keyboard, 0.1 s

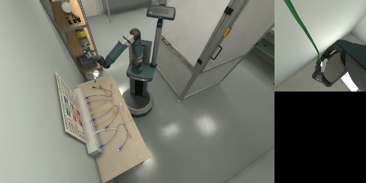R -378 605 773, -44 -82 36, -5 -38 -93, 4, tips 18 33 106, 18 59 108, 6 45 63. Base. Camera 1283, 1 84 54, 100 -1 0

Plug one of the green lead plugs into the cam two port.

> x4 B 0 0 -3.2
